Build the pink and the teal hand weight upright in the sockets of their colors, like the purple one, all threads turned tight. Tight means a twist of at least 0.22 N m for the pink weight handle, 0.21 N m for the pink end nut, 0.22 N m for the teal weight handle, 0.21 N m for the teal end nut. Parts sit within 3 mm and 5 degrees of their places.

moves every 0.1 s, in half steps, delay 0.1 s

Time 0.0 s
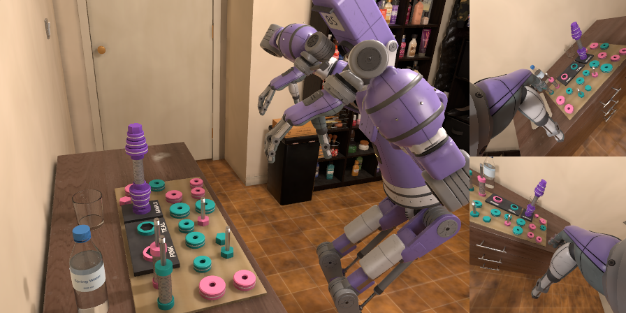C525 R538600550500600500400500497096t515488623i521606624m504606625r487607622e538559622 L534585437500600500600500504096t515512623i521394624m504394625r487393622e606590419

hold
R500496500 L500496500
R500484500e493500496 L502482501e500486500
R500468500e493494493 L503466499e502470501
R500456500499500502500e497480493 L500456500499500502500e504456501
R503446499e501470496 L500446500e507446500
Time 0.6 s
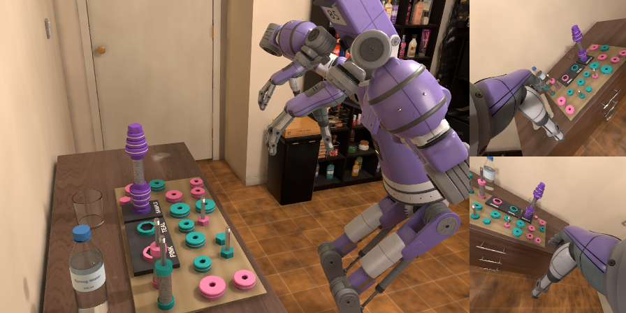C525 R538595550500600500400500497096t515488623i521606624m504606625r487607622e537558621 L534580437500600500600500504096t515512623i521394624m504394625r487393622e606586419

R503442499e505462496 L503442499e507440500
R500454500e506464499 L502454501502500501500e509450501
R500458500502500501500e504466501 L500458500e508452498
R500456500e507462500 L500456500e510448499
R500454500e511460502 L500454500e512446501
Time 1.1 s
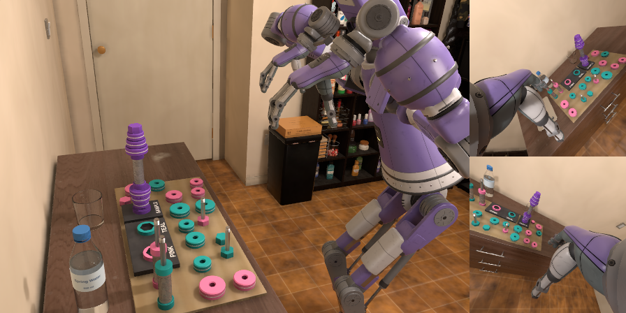C525 R538583550499600500400499497096t515488623i521606624m504606625r487607622e539549621 L534567437499600501600501504096t515512623i521394624m504394625r487393622e609571419

R502462501e511464505 L500462500e512452501
R500468500e511470505 L500466500e512454501
R498466499e514468504 L500466500e516450501
R498474499e516470508 L498474499e516452501
R497488501499500497500 L496488499499500497500
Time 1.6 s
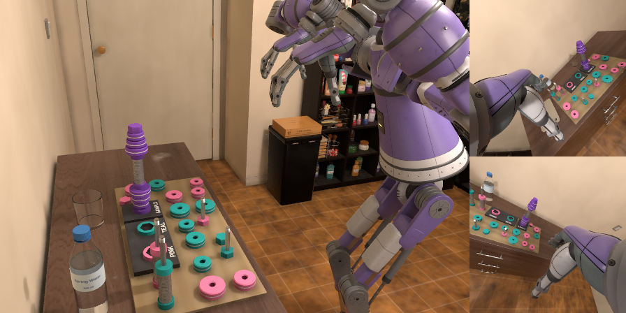C525 R538571550499600500400499497096t515488623i521606624m504606625r487607622e542539621 L534555437499600500600501504096t515512623i521394624m504394625r487393622e612557419

R497502501 L494504501
L497506501
hold
hold
hold
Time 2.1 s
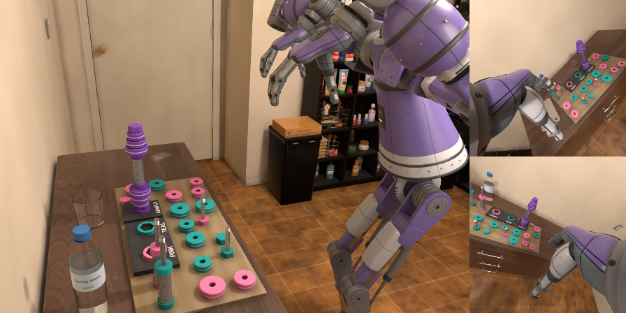C525 R538571550500600500400500496096t515488623i521606624m504606625r487607622e543537622 L533556437500600500600500504096t515512623i521394624m504394625r487393622e614553419

hold
R500500500498500499500
R504504498496502495500
R505508496494502491500e497518501
R506510494491502489500e496528502
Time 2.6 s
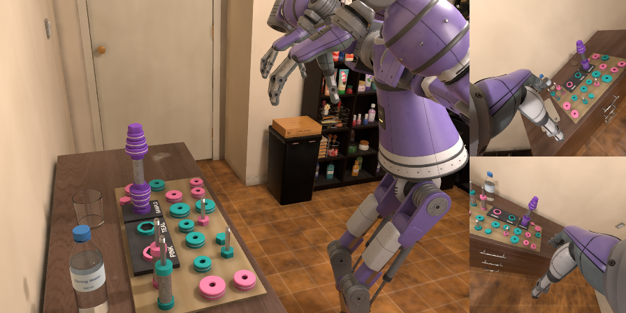C525 R538571550502600499400502497096t515488623i521606624m504606625r487607622e543538622 L534555437500600500600500504096t515512623i521394624m504394625r487393622e614553419

R509514494488504485500e497532505
R512518493487504479500e497534508
R513518492482506476500e499540509
R514520490480508472500e498550511
R517518489479508469500e501554510
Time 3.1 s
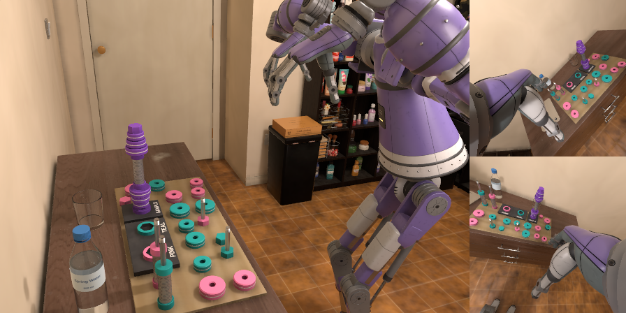C525 R541575547518598487402518500096t515488623i521606624m504606625r487607622e542547624 L534555437500600500600500504096t515512623i521394624m504394625r487393622e614552419

R517518489476510467500e506558513
R518520491476512465500e509564516
R520520492474514459500e512570515
R519518493474518456500e518572517
R515516496473520453500e524576518
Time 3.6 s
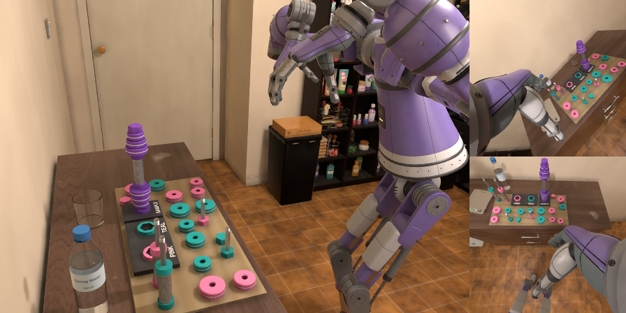C525 R548580543548578461415553502096t515488623i521606624m504606625r487607622e544564628 L534555437500600500600500504096t515512623i521394624m504394625r487393622e614552419

R514514497472522452500e530578520
R512512501471524450500e537580520
R508510506472526445500e545578523
R505510511472526445500e552574523
R502512516473530443500e561574524
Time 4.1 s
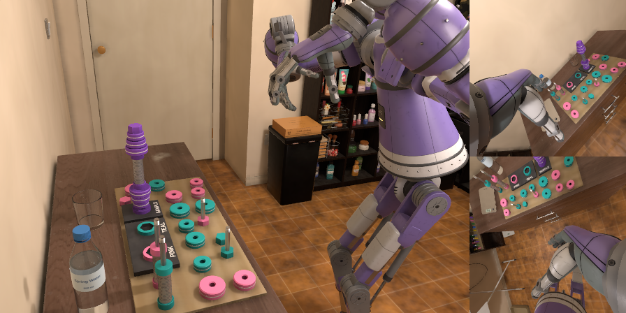C525 R552582543564537432450586499096t515488623i521606624m504606625r487607622e552584633 L534555437500600500600500504096t515512623i521394624m504394625r487393622e614552419

R496510521474532442500e567570523
R491512528475532440500e571560523
R488516533476532438500e575556524
R483518539479534438500e583550524
R482522545481534439500e585540523
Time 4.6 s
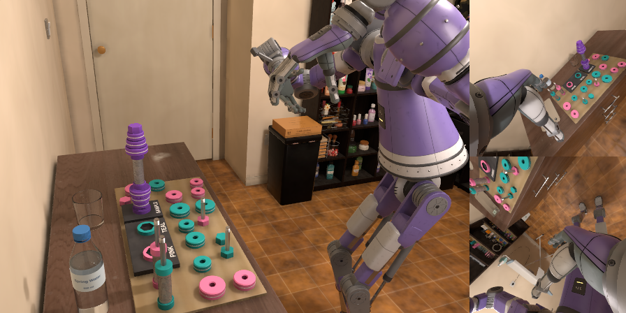C525 R549584549545485412502599484096t515488623i521606624m504606625r487607622e571603640 L534555437500600500600500504096t515512623i521394624m504394625r487393622e614553419

R482526553482536440500e592532525
R483530558482536440500e592524525
R481532564482536440500e593516523
R482536570486536442500e590506524
R487538573487534443500
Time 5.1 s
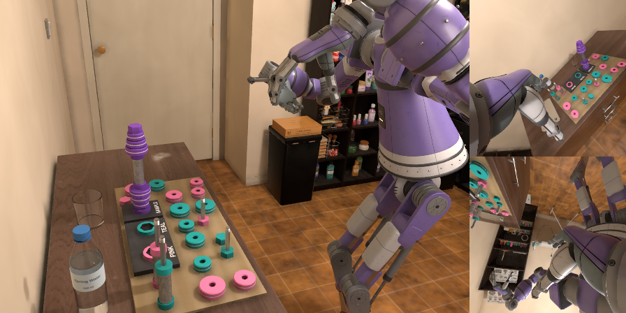C525 R542589563501459409542583463096t515488623i521606624m504606625r487607622e596610647 L534555437500600500600500504096t515512623i521394624m504394625r487393622e614553419

R489540574488534446500
R491542578489534447500
R496540579490532450500
R500538579491532453500
R503538579491532456500e567466518
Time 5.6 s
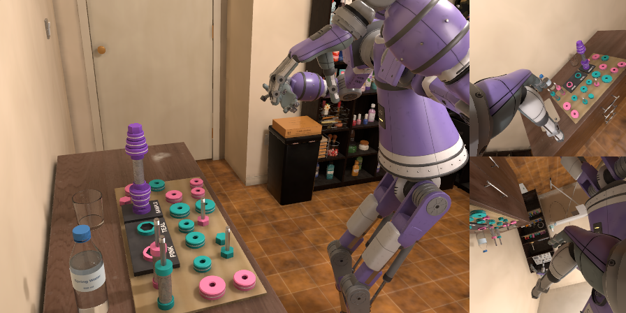C525 R537601586448464423561547436096t515488623i521606624m504606625r487607622e618607653 L534555437500600500600500504096t515512623i521394624m504394625r487393622e614553419

R504534577492530458500e557460519
R506530574492526461500e549460516
R507530572494526462500e546460514
R511526567496524466500e542462513
R510522564497524469500e536462512
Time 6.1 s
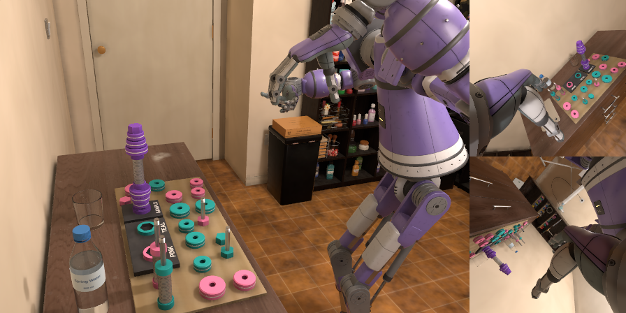C525 R538611608420485442554520419096t515488623i521606624m504606625r487607622e633597657 L534555437500600500600500504096t515512623i521394624m504394625r487393622e614552419

R509518559496522473500e529464510
R511516553497518476500e525464509
R509514547496516478500e521466509
R507510543496516481500e516468508
R506510538499514483500e513474506
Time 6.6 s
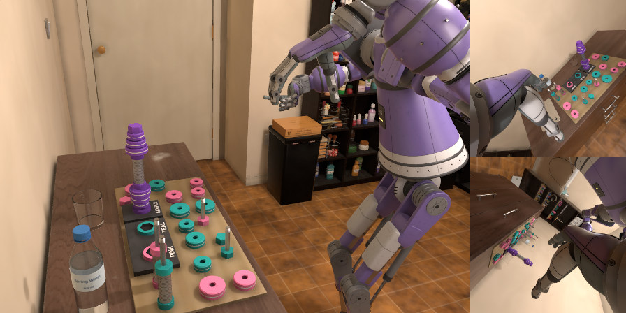C525 R540616622410502457543507410096t515488623i521606624m504606625r487607622e641587660 L534555437500600500600500504096t515512623i521394624m504394625r487393622e614552419

R506508531500510486500e511478505
R506504523498508489500e507482504
R505504518498508492500e505486503
R503504514499506494500e503490502
hold
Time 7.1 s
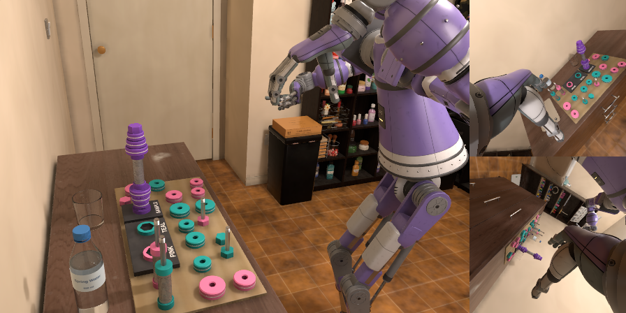C525 R541618631407514467534500406096t515488623i521606624m504606625r487607622e644581662 L534555437500600500600500504096t515512623i521394624m504394625r487393622e614552419

R501500503
hold
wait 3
Li501500500m501500500r500516501
Li502500500r500543492
Li502500500m502500500r502562465
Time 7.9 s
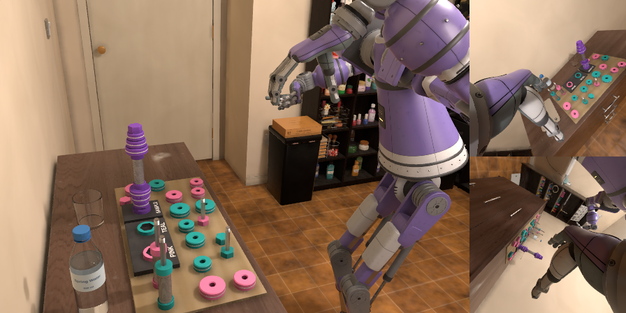C525 R541618631407515467533500406096t515488623i521606624m504606625r487607622e644580662 L534555437500600500600500504096t515512623i521394624m504394625r487397622e614552419

Lr503547448
hold
hold
Lr500501494
Lr500499496
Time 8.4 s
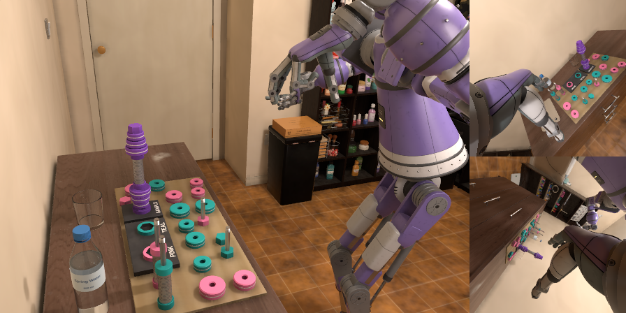C525 R541618631407515467533500406096t515488623i521606624m504606625r487607622e644580662 L534555437500600500600500504096t515512623i523394624m506394625r490461572e614552419

hold
L499504502r500499498
L495506504503498499500
Re500498500 L493510507506498499500e493510500
L492514509507498500500e490518501
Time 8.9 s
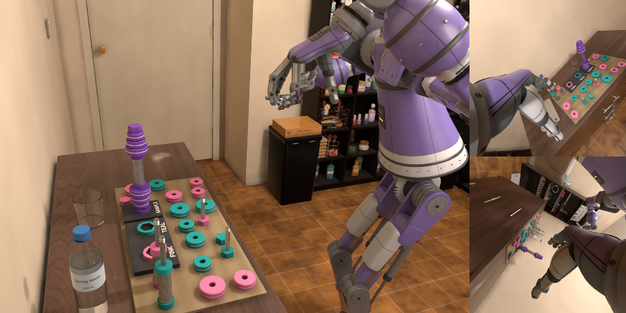C525 R541618631407515467533500406096t515488623i521606624m504606625r487607622e644580662 L533556437500600501600500504096t515512623i523394624m506394625r490460566e614552419

L487516513509500501500e490516501
L483522518510498499500e487516501
L480520523512498501500e484516502
L476520529513500502500e479518503
L473524537514500500500e473522504
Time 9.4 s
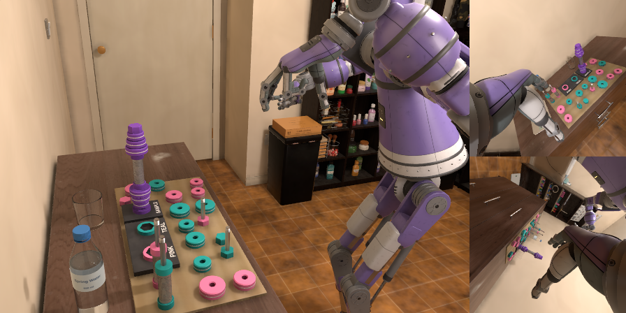C525 R541618631407515467533500406096t515488623i521606624m504606625r487607622e644580662 L530560441500600509600500506096t515512623i523394624m506394625r490460566e611557420

L471522543513500499500e471518504
L467520550512502501500e471514504
L465520556512504501500e464512507
L466516566513506499500e457508510
L465514570510506499500e457502510
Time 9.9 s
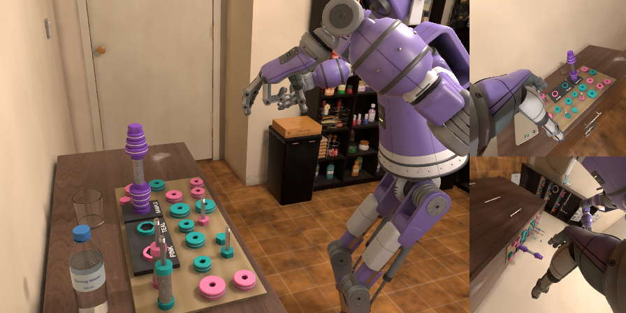C525 R541618631407515467533500406096t515488623i521606624m504606625r487607622e644580662 L522566453500598520600499504096t515512623i523394624m506394625r490460566e602561421

L467512574508506498500e456496512
L470508581507506500500e455490513
L473504580504506501500e453482517
L476506580501508498500e453476517
L481502576498506499500e457468517
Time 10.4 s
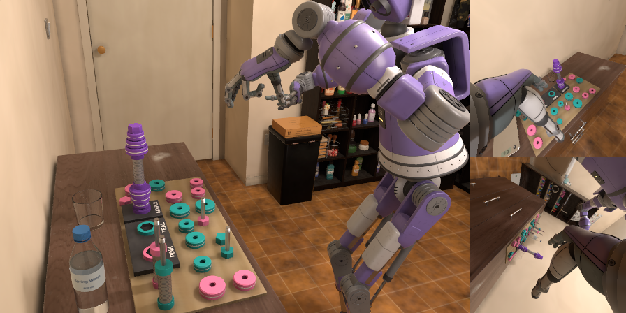C525 R541618631407515467533500406096t515488623i521606624m504606625r487607622e644580662 L513569473503596528600498499096t515512623i523394624m506394625r490460566e589560425

L484502574496506499500e458462520
L487502566493504500500e462458521
L490504558491502499500e467452521
L494504549490502501500e475452519
L495504540489500502500e479450520
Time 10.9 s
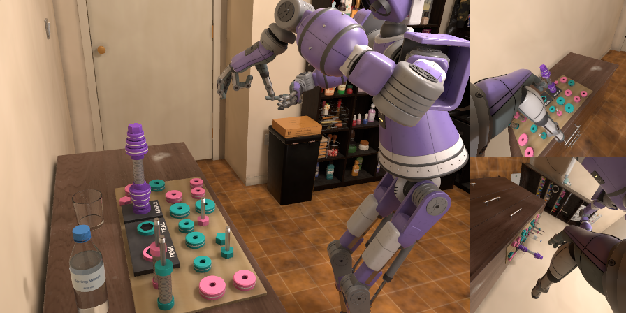C525 R541618631407515467533500406096t515488623i521606624m504606625r487607622e644580662 L508570493505597523600496494096t515512623i523394624m506394625r490460566e578549430

L496504528489498502500e488446518
L497502519487496501500e489446519
L497500512486496503500e493448517
Re500500500 L497504505486494503500e499454516
L496500499489494502500e502456516
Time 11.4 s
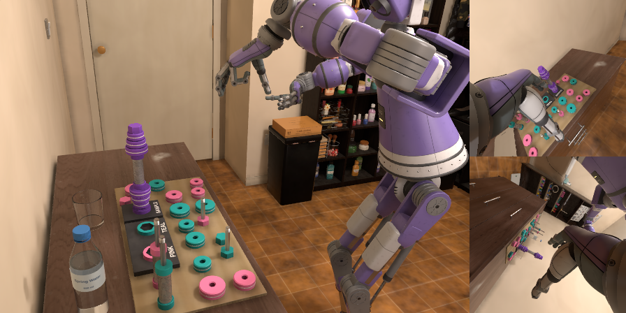C525 R541618631407515467533500406096t515488623i521606624m504606625r487607622e644580662 L507571501504599511600497496096t515512623i523394624m506394625r490460566e575535435

L497500498491494503500e505464511
L497498493492494504500e505470511
L498500492492494502500e506472509
L498500492494496501500
L499498494496496502500e505486503
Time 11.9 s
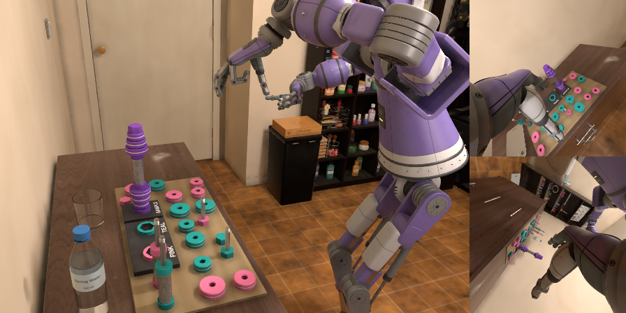C525 R541618631407515467533500406096t515488623i521606624m504606625r487607622e644580662 L506571500501600502600499502096t515512623i523394624m506394625r490460566e576525438

Le504486505
hold
hold
hold
hold
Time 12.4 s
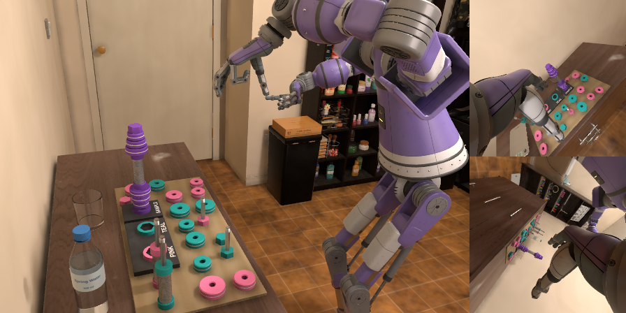C525 R541618631407515467533500406096t515488623i521606624m504606625r487607622e644580662 L505570499500600500600500504096t515512623i523394624m506394625r490460566e576523439

B502499501
B508495506
B518489514
B530482522
B540477528
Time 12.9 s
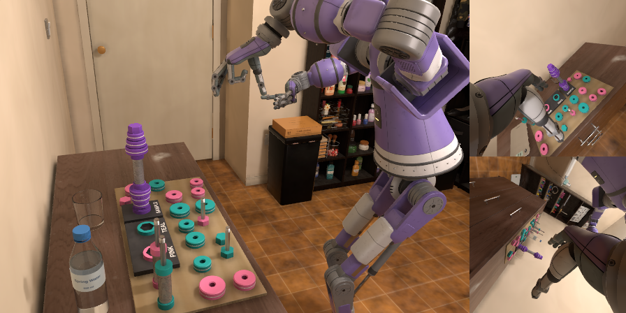C525 R534618632408514465536500407096t515488623i521606624m504606625r487607622e638580664 L502570498499600500600501507096t515512623i523394624m506394625r490460566e575523440

B547473533
B553470538
B556468540
B554469540
B552470539
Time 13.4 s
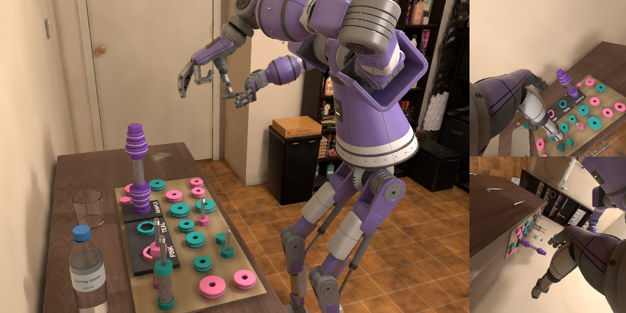C525 R499618633413515454547500412096t515488623i521606624m504606625r487607622e596580678 L483570496500600500598500518096t515512623i523394624m506394625r490460566e562523447

B548473535
B542477530
B533481524
B523486517
B512493509
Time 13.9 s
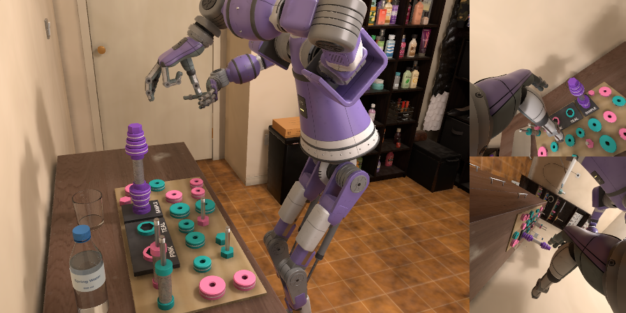C525 R463619628419515443558500418096t515488623i521606624m504606625r487607622e554580685 L464571491500600500595500531096t515512623i523394624m506394625r490460566e549523453

L508498498500500500500
hold
hold
hold
L496500502
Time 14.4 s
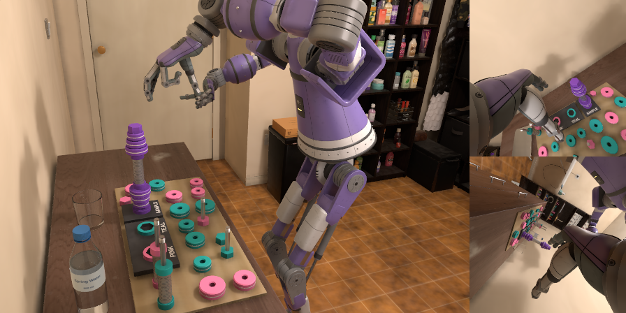C525 R460618627420515442559500419096t515488623i521606624m504606625r487607622e549580686 L463570490500600500595500532096t515512623i523394624m506394625r490460566e548523453

hold
hold
hold
hold
L504516501500504500500t500497501i500506501m500503500
L511536502500506500500t500492501i500511501m500508500
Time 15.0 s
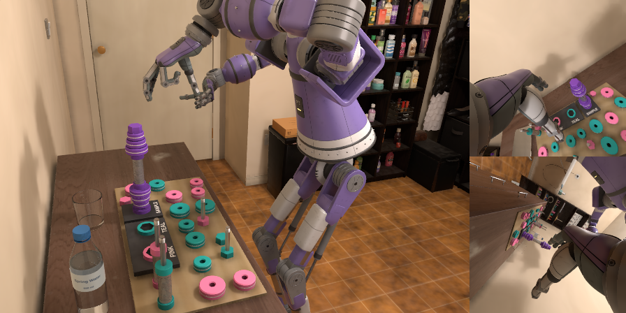C525 R459618627420515442559500419096t515488623i521606624m504606625r487607622e549580686 L463570490500600500595500532096t515512623i523394624m506394625r490460566e548523453

L515562503500512500500t500488501i501514501m500512500
L519580503500516500500t500488500i501512500m500512500
L524590504500520500500t500489500i500511500m500512500e515542481
L526594505500522500500t500488500i500511500m500512500e517540482
L526594505500522500500t500486500i500512500m500512500e514542483
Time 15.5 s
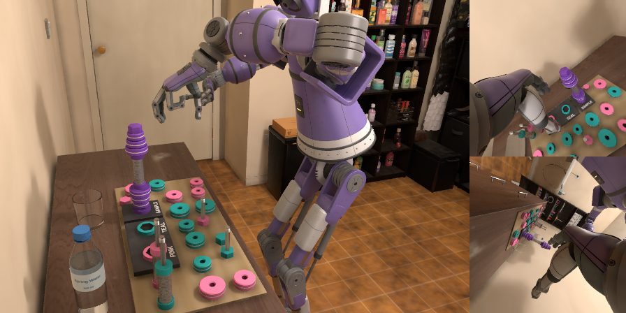C525 R459618627420515442559500419096t515488623i521606624m504606625r487607622e549580686 L466585491500600500597500522074t515498624i524411626m506407625r490460566e551532449

L526596505500522500500t500488500i500512500m500512500e514544486
L525596502500524500500t500490500i500511500m500512500
L525592502502524501500t500491500i500506500m500511500
L526594505503522499500t500493500i500504500m500505500e511556491
L526592505500522500500t500497500m500503500
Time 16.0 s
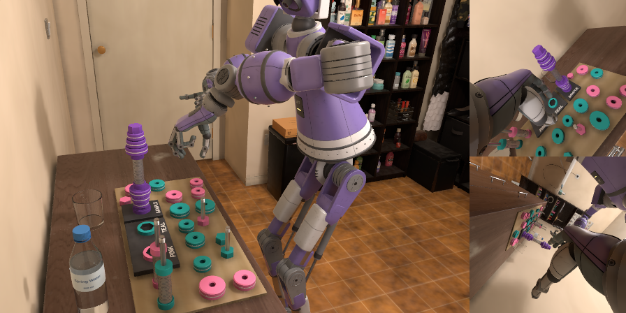C525 R459618627420515442559500419096t515488623i521606624m504606625r487607622e549580686 L474614492500600500600500498036t515480624i524430626m506429625r490460566e554544445

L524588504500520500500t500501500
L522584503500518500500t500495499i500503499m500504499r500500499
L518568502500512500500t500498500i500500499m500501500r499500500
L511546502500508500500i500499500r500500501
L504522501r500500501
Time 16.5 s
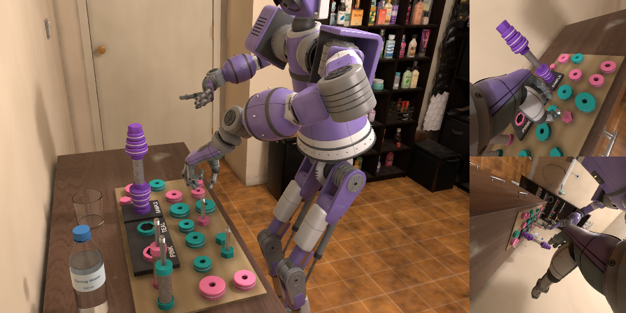C525 R459618627420515442559500419096t515488623i521606624m504606625r487607622e549580686 L480635493500600500598499482027t515475624i524433625m506433625r490460566e555556444

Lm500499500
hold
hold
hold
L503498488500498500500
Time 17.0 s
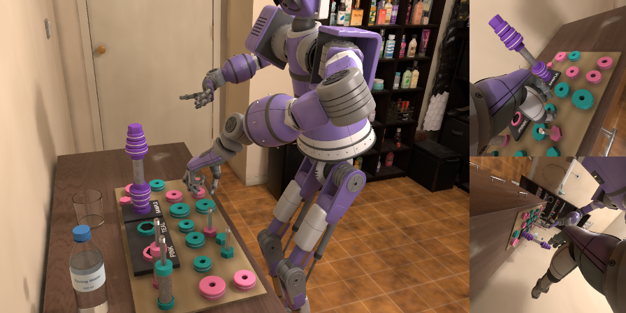C525 R459618627420515442559500419096t515488623i521606624m504606625r487607622e549580686 L481640493500600500598500479028t515475624i524431625m506432625r490460567e555557444

L509496472500494500500e529506496
L516498458500490500500
L522502450500486500500
L518502455500488500500
L512502467500492500500
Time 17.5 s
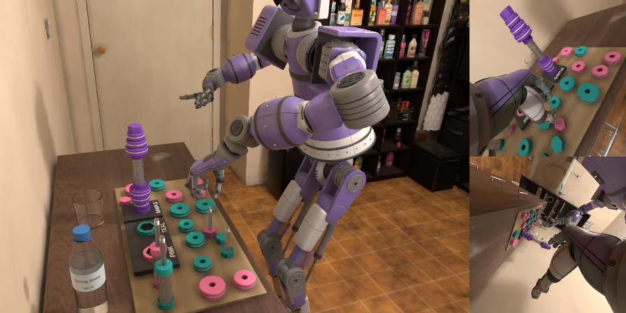C525 R459618627420515442559500419096t515488623i521606624m504606625r487607622e549580686 L483639487500600500599500485028t515475624i524431625m506432625r490460567e563558443

L507500483
hold
L500500500
hold
L500502500
L498514499
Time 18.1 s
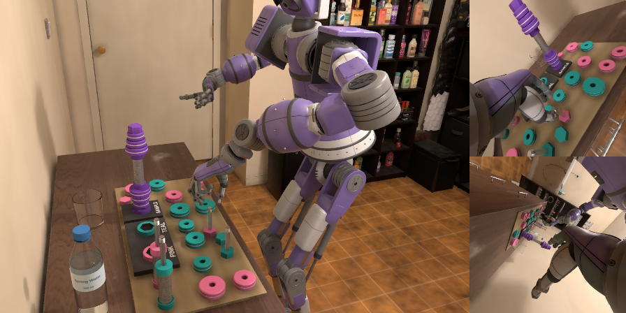C525 R459618627420515442559500419096t515488623i521606624m504606625r487607622e549580686 L486639481500600500599500490028t515475624i524431625m506432625r490460567e568558443

L498528499
L498544499
L500556500t500497500i500503500m500503500
L500550500t500495500i500505500m500505500
L500538500t500495500i500505500
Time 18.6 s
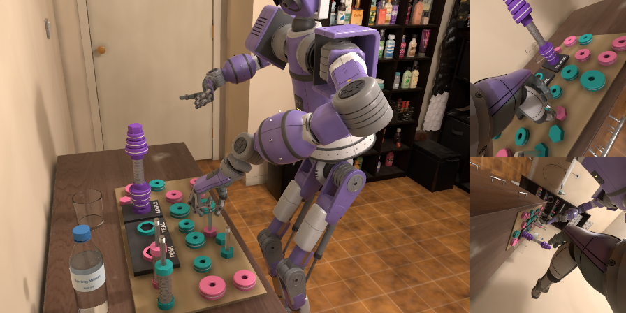C525 R459618627420515442559500419096t515488623i521606624m504606625r487607622e549580686 L485650481501600500599499490025t515473624i524433625m506433625r490460567e564562443

L500518500t500495500i500505500m500505500
Lt500496500i500505500m500505500
L500500500t500496500i500505500m500505500
Lt500495500i500506500m500505500
Lt500499500i500506500m500505500
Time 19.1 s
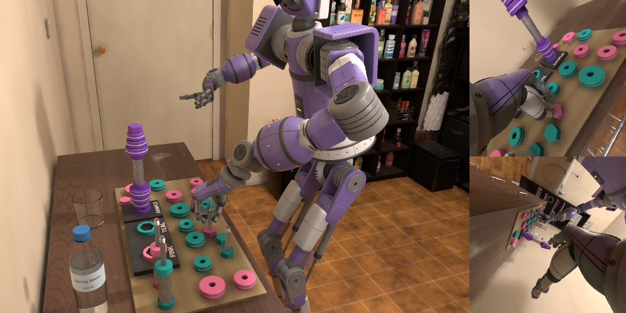C525 R459618627420515442559500419096t515488623i521606624m504606625r487607622e549580686 L485654480500600500599500490011t515467625i524441626m506441625r490460567e562564443

Lt500501500i500506500m500505500
Lt500499500m500501500
Lt500493498i499501499m500501499r500500499
L500496500500498500500t500492498i499500499r500500497
L500478500500494500500m500502499
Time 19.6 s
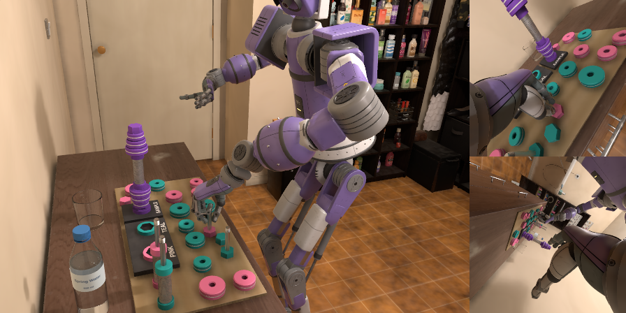C525 R459618627420515442559500419096t515488623i521606624m504606625r487607622e549580686 L485653480500600500599500490005t515465624i524447625m506444626r490460566e562564443

L497456498500490500500i499502499m500504498r500500497
L488436489500482500500t500494498i499504498r500500497e512472496
L476424479500472500500m500505497r500500497e504470498
L459438468500468500500t500492498r500500497
L447464457500468500500t500491497r500499497
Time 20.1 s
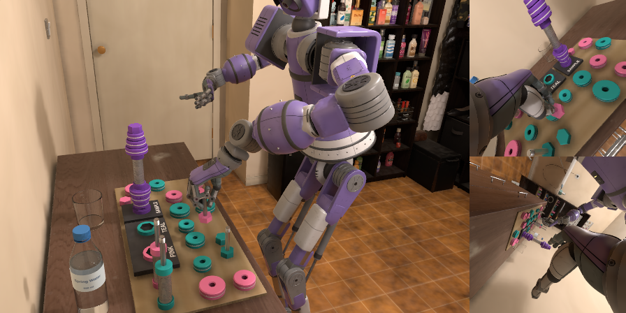C525 R459618627420515442559500419096t515488623i521606624m504606625r487607622e549580686 L482639477500600500600500507004t515464624i523447625m506444625r490460561e565559443

L436486448500466500500m500505498
L434502444500466500500r500499497
L436514445500466500500e442504512
L437520446497466501500e437506516
L437526446497466501500m499506497r500499499e437512518
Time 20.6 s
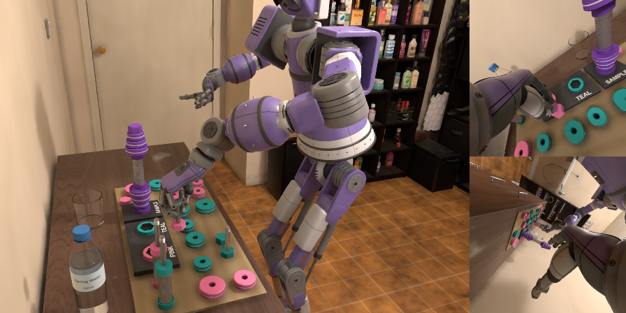C525 R459618627420515442559500419096t515488623i521606624m504606625r487607622e549580686 L465638463500600501593499538004t516463624i523446625m507443625r490458557e553559445

L437528446499468502500e438516521
L451526458499476502500
L470524473500484500500
L486514488
hold
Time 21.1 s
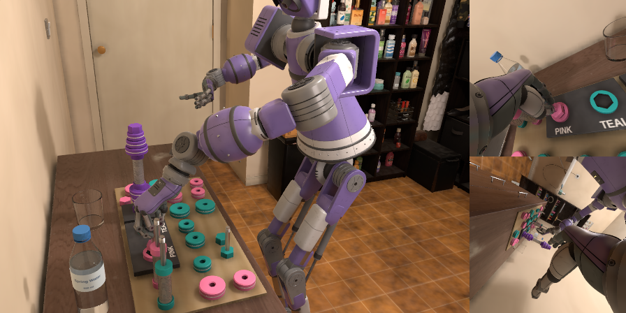C525 R459618627420515442559500419096t515488623i521606624m504606625r487607622e549580686 L452645452501600501582499558004t515463624i523446625m506443625r490457556e539562449

L500500500
hold
hold
L501500498499504502500
L502504497499508502500
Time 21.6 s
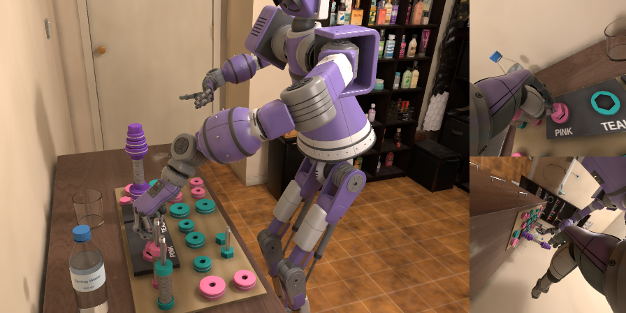C525 R459618627420515442559500419096t515488623i521606624m504606625r487607622e549580686 L452645452500600500582500557004t515463624i523446625m506443625r490457556e538563450

L501510498
L500516500t500494498i500502499m500505498
L500516500t500498500i500501500m500502500
L500516500t500501500i500499500m500499500
Lt500501500i500499500m500499500
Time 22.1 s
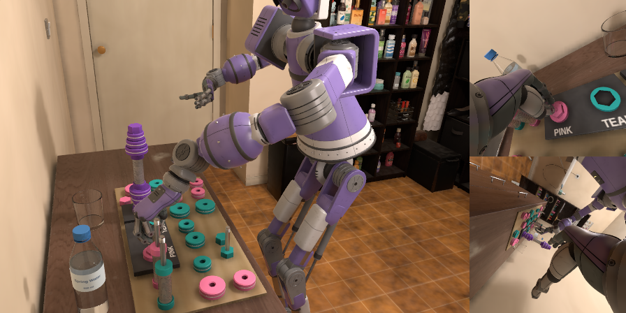C525 R459618627420515442559500419096t515488623i521606624m504606625r487607622e549580686 L452649451500600500584500555004t515464624i524446625m506443626r490457556e538564450

Lt500501500i500498500m500498500
L501502498t500502500i500497500m500497500
Lt500506499i500492500m500494499r500501502
Lt499511500i500489501m500491500r500501505
Lt499508500i500490501r500502506
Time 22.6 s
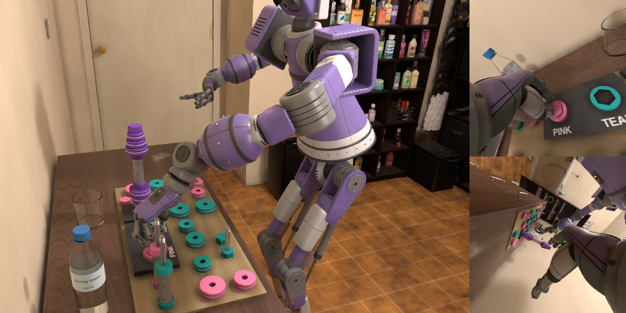C525 R459618627420515442559500419096t515488623i521606624m504606625r487607622e549580686 L452650451500600500584500555012t516468624i523442625m506439625r490458556e538565450

Lt500504500r500501506
L500498500t500499500i500499500m500499500r500501505
L500482500500502500500t500504500i500495500m500495500
L501460503500504500500t500510501i500489500m500489500r500500502
L501444517500510500500t500514500i500486500m500486500
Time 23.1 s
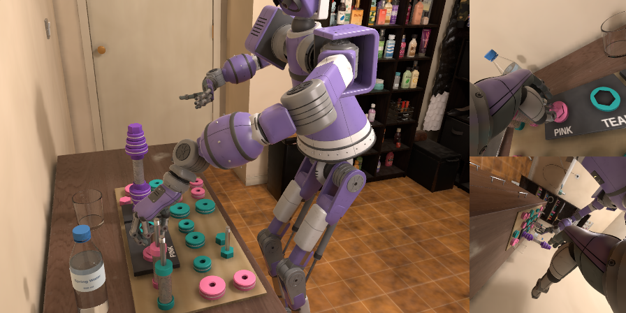C525 R459618627420515442559500419096t515488623i521606624m504606625r487607622e549580686 L452647451499600500584501554032t515477624i524430626m506429626r490460565e539565450

L500440536501516498500t500510500e512464493
L502454562501522498500e504470498
L508478585498526499500m500499500e497486501
L512500597500528500500e491500503
L514510598500528500500
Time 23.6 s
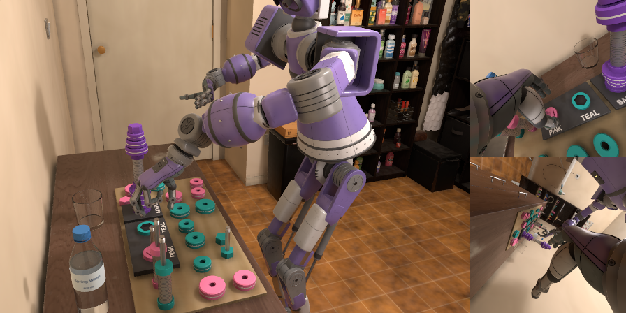C525 R459618627420515442559500419096t515488623i521606624m504606625r487607622e549580686 L453636467500600499593500537056t515489624i524418626m506417626r490460566e541558448

L518518599501530498500
L521524598501532498500
L522524597500532500500e478514512
L525524596502530501500e477512513
L529526597503530499500
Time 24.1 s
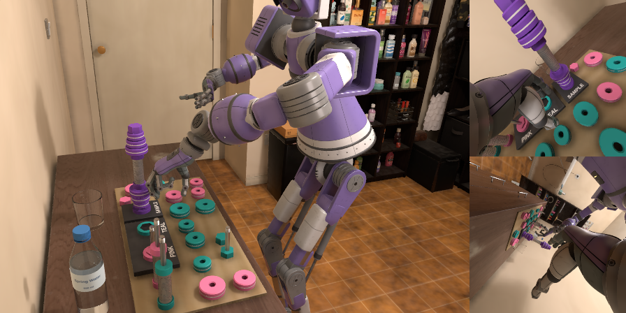C525 R459618627420515442559500419096t515488623i521606624m504606625r487607622e549580686 L459641494500600499600500509056t515489624i524418626m506417626r490460566e536561451

L531528595501532498500
L533528592500530500500
L536526591500528500500
L539528589500526500500e470526523
L539530582502526501500e471526526
